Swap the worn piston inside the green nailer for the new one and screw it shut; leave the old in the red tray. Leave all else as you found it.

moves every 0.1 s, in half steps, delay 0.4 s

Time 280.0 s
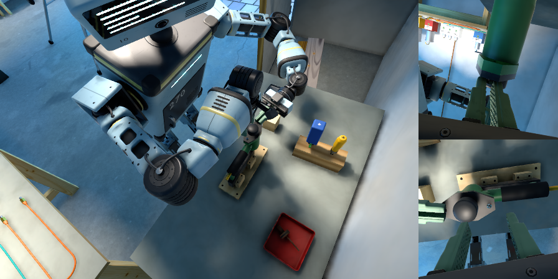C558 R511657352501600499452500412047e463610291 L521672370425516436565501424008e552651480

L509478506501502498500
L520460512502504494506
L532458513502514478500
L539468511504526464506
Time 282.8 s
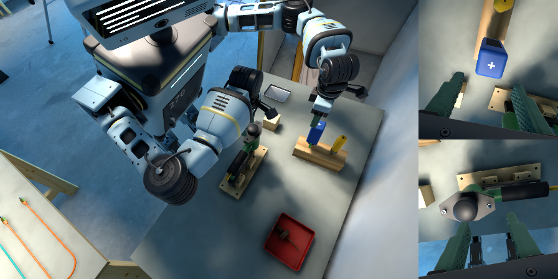C558 R511657352501600499452500412047e463610291 L571664364500600500450500413063e559614439

L520548487
L508556494
L502562501
L500562500e501522498
L500556500
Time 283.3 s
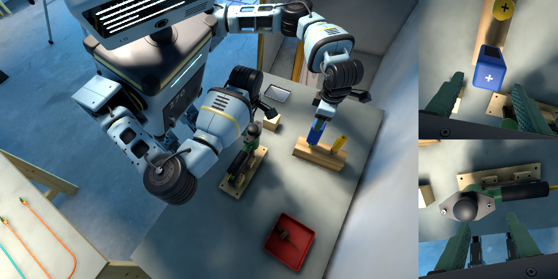C558 R511657352501600499452500412047e463610291 L575670361500600500451500413063e559617436

L500546500
L500526500
hold
hold
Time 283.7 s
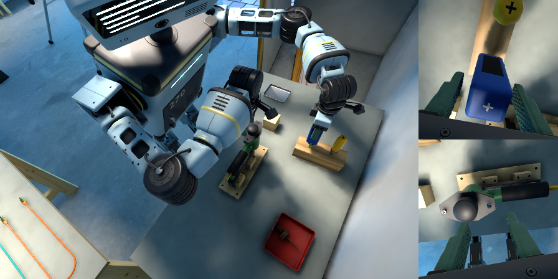C558 R511657352501600499452500412047e463610291 L575683361500600500451500413063e559623435

L500500500500500500460
L500500500500500500460
L500500500500500500460
L500500500500500500460
L500500500500500500490
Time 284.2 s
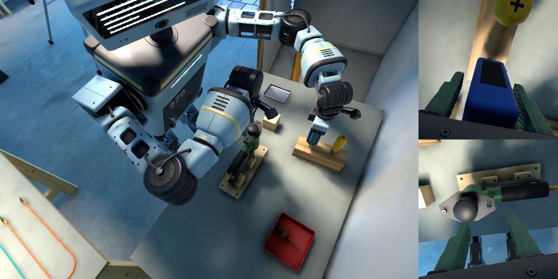C558 R511657352501600499452500412047e463610291 L575687361500600500451500413062e559625435

L500500500500500500490
L500500500500500500490
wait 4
R495494495512502493493 L500476500
R492486490527502485482 L500448500
R486476482540502476500 L499418498
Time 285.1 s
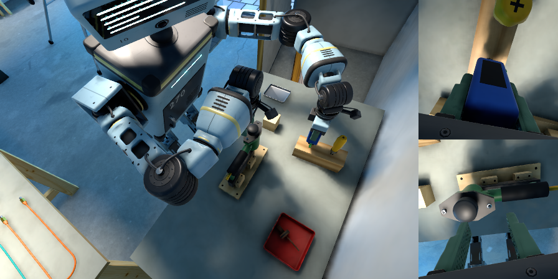C558 R511657352501600499452500412047e463610291 L575687361500600500451500413042e559625435

R483470479550504470484 L498400499
R482466476555506467500 L496390499
R482464476557506468491 L490392499
R482464476556504470500e377554464 L468402495
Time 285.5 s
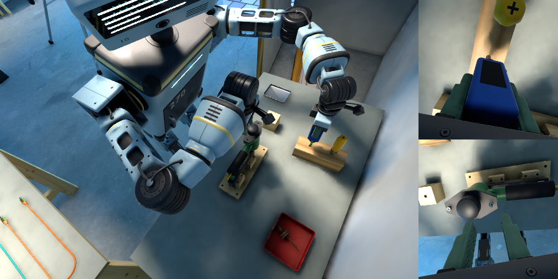C558 R509653349514597522452526416022e453614283 L575674361500600500451500413042e559620436

R484464477552504471494 L446412493502502501500
R487470480540504476500 L424430490502504501500
R492480485529502483500 L408446487
R496490493515500492500 L402454488501504502500
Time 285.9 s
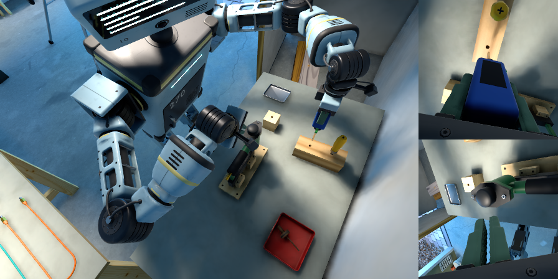C558 R506647344535577554459564435006e427627271 L572654361500600500452500413042e558609435

R499496498505500497500 L401456490501504502500
L401456490e483464479
L402458488499504502500
L402458488
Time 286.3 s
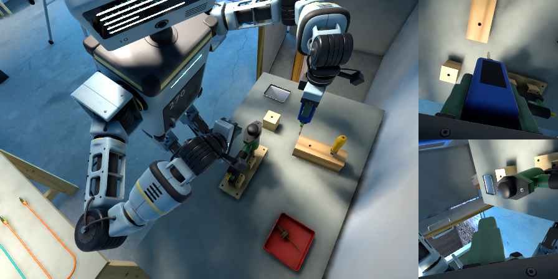C558 R503642341545558568468582452000e413633270 L553641358500600501449501414042e556602432

L402458488501504502500e469448469
L406458489e463444469
L412460488500502500500e465458468
L434486492502502501500e477484471
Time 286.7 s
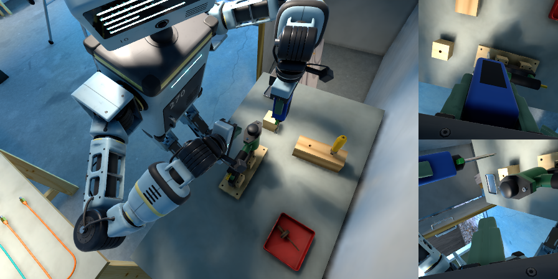C558 R503642341545557568468582452000e412633270 L532632356499600501447500415042e552595427

R502496501 L460496495e486490484
L482508499
hold
hold
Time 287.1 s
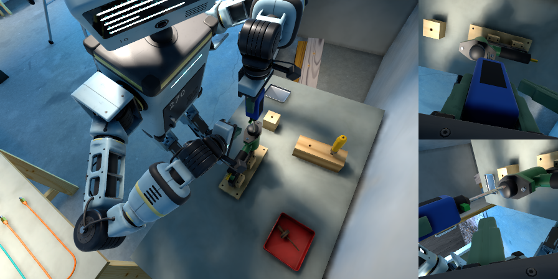C558 R503642341545557568468582452000e412633270 L513625353499600502445501416042e545586420

hold
hold
hold
R505506512
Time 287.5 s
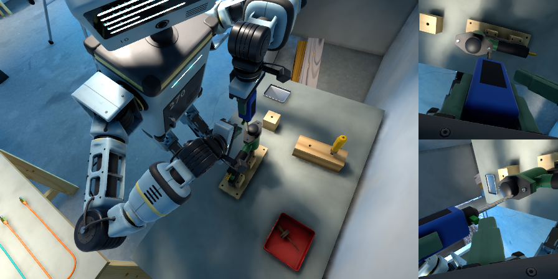C558 R504642341545557568468582452000e413633270 L511626353498600502445501416042e544586419

R511508522
R514506525
R511502520
R507500512
R501500502
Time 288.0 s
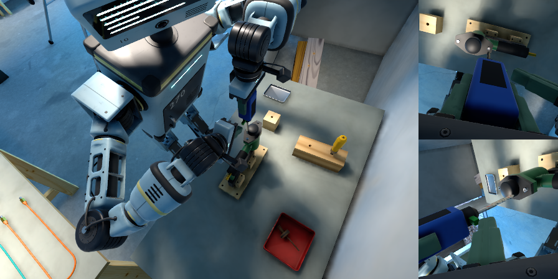C558 R505643343545557568468582452000e415634270 L511626353498600502445501416042e544586419

R494498490
R487496480
R485494477
R486494482
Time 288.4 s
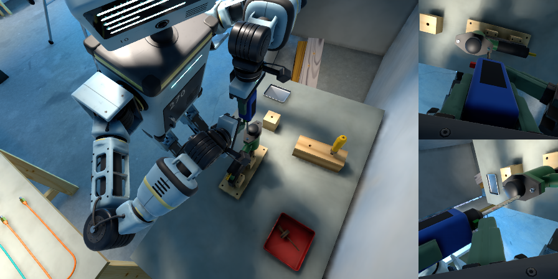C558 R507643346545557568468582452000e418634271 L511626353498600502445501416042e544586419

R492498490
hold
hold
hold
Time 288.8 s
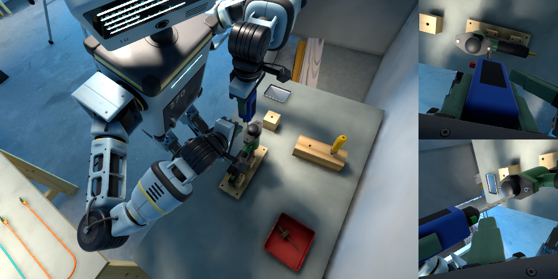C558 R503642341546557568468582452000e413634270 L511626353498600502445501416042e544586419

L502512501499502502500
L502528499
L504532499
L502526501
R500498500 L500514500
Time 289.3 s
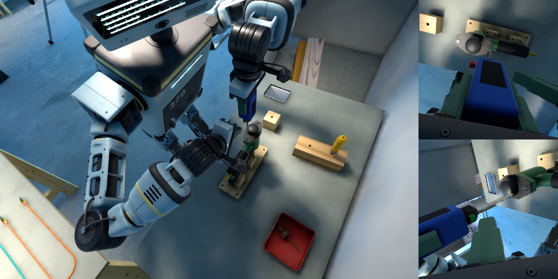C558 R503642341545557568468582452000e413634270 L511627353498600502445501416042e545587419

hold
hold
L499500502
hold
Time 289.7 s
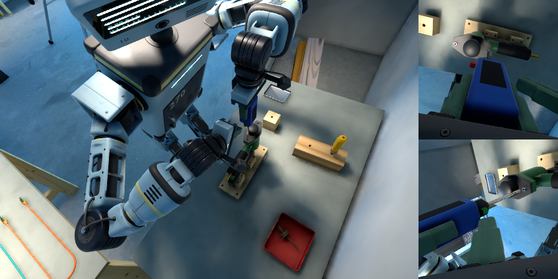C558 R503642341545557568468582452000e413634270 L511634353497600502444500417042e546590419

hold
L498502499
L498506499
L498510499
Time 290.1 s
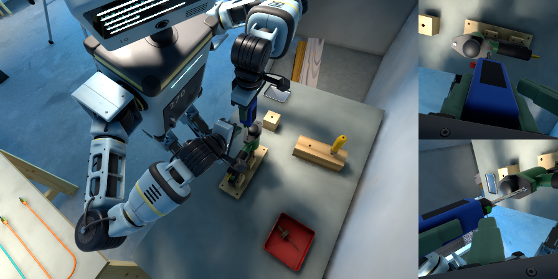C558 R504642341545557568468582452000e413634270 L511634353498600502444500417042e546591419

L499510502
L500512500
hold
L500510500
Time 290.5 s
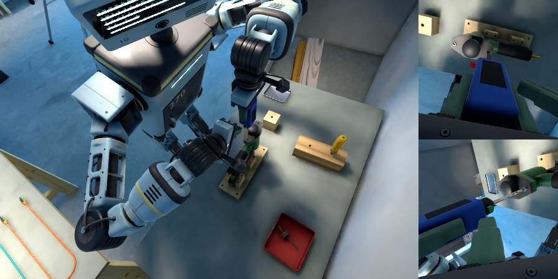C558 R503642341545557568468582452000e413634270 L511635353497600502444500417042e546591419

hold
hold
hold
hold
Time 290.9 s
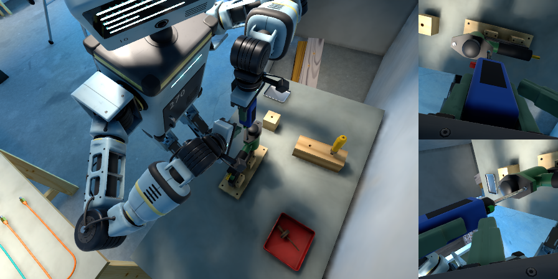C558 R503642341545557568468582452000e413634270 L511635353498600502445500417042e546591419

hold
hold
hold
hold
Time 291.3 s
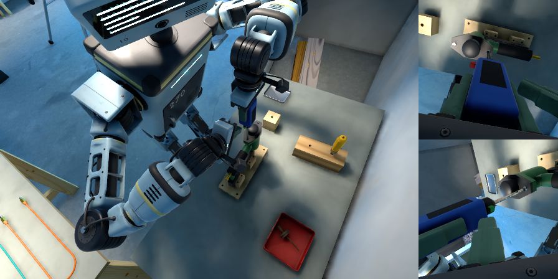C558 R503642341545557568468582452000e413634270 L511635353498600502445500417042e547591419

hold
L500508500
hold
L500510500
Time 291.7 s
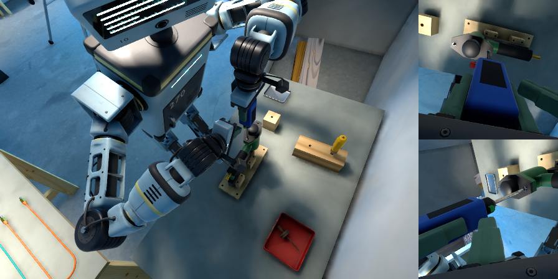C558 R503642341545557568468582452000e413634270 L511635353498600502445500417042e547591419

hold
hold
hold
hold
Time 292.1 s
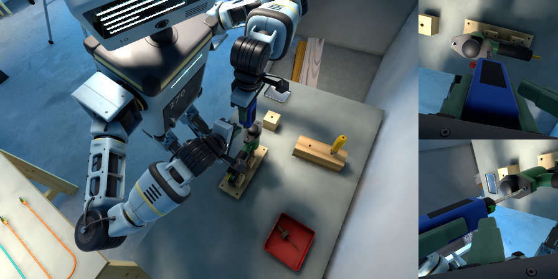C558 R503642341545557568468582452000e413634270 L511635353498600502445500417042e547591419

hold
hold
hold
hold
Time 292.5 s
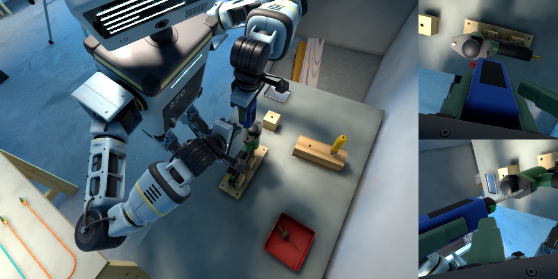C558 R503642341545557568468582452000e413634270 L511636353498600502445500417042e547591419

hold
hold
hold
L502510501
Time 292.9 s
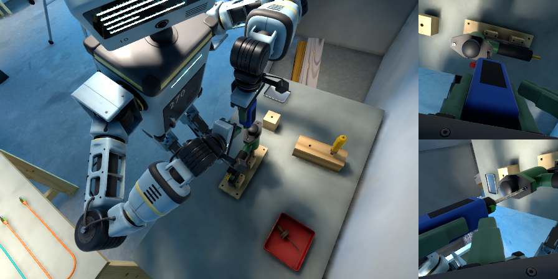C558 R503642341545557568468582452000e413634270 L511636353498600502445500417042e547591419

hold
hold
L501508498
hold
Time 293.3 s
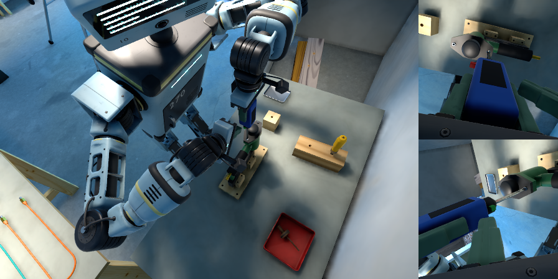C558 R503642341545557568468582452000e413634270 L511636353498600502445500417042e547592419

L500508500
hold
hold
hold
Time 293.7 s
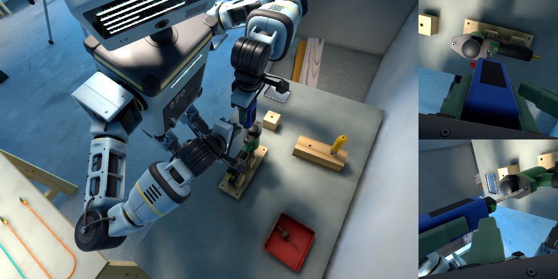C558 R503642341545557568468582452000e413634270 L511636353497600502445500417042e547592419

hold
hold
L500508500
L500510500
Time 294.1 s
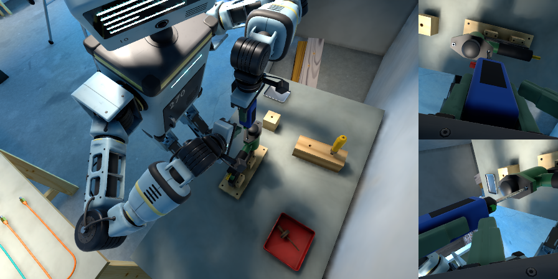C558 R503642341545557568468582452000e413634270 L511636353498600502445500417042e547592419

hold
hold
hold
hold
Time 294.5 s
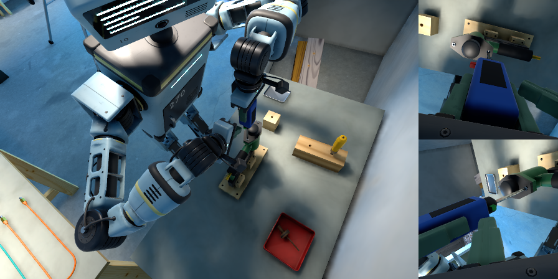C558 R503642341545557568468582452000e413634270 L511636353498600502445500417042e547592419

hold
hold
hold
hold
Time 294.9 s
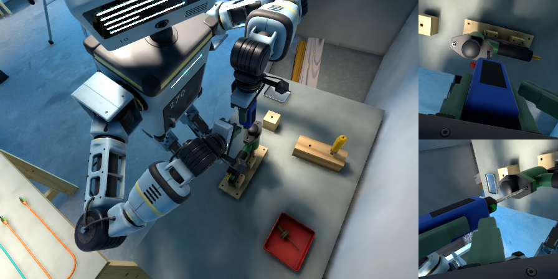C558 R503642341545557568468582452000e413634270 L511636353498600502445500417042e547592419

hold
hold
hold
hold
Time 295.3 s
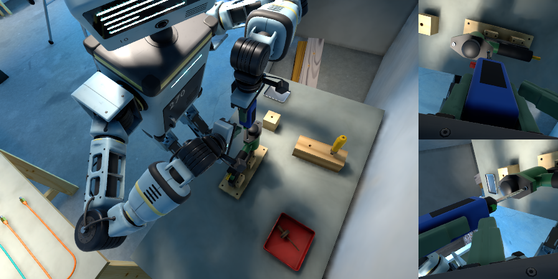C558 R503642341545557568468582452000e413634270 L511636353498600502446500416042e547592419

hold
hold
L500494500
L502478501
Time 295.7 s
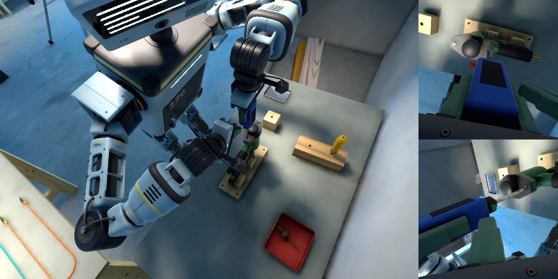C558 R503642341545557568468582452000e413634270 L511636353498600502446500416042e547592419

L502458501
L505438505
L519442530499502498500
L537480554500502500500
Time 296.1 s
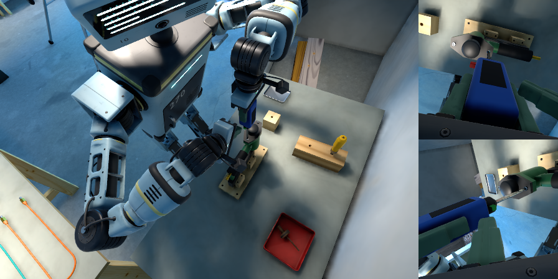C558 R504642341545557568468582452000e413634270 L511636353497600502445500416042e547592419

L550494566e533506569
L549500565500502500500e529508568
Re498494499 L532512548e521510551
L519524528e515516529
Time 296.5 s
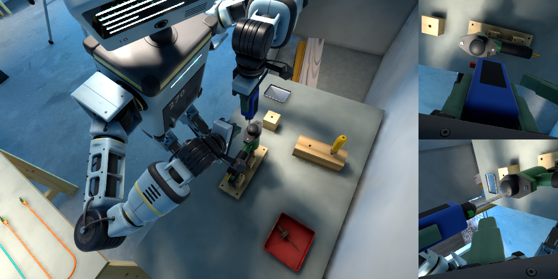C558 R503642341546557568468582452000e413634270 L515627359498600501444500417042e548589426

L508530510e511518513
L504530501e507514504
L500518500e502506501
Le500502500
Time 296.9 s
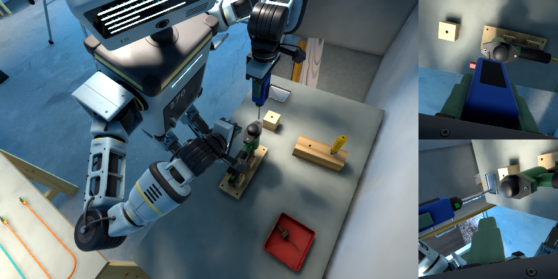C558 R503642342546557568468582452000e413633270 L523629370498600501443500418042e554591437

hold
L500498500
hold
L498498501
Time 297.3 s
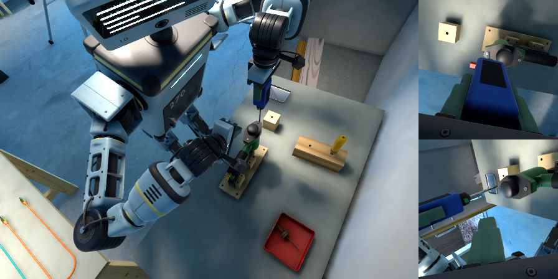C558 R504642341545557568468582452000e413633270 L523634370498600501443500418042e555593438

L493498504
hold
hold
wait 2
L500502500
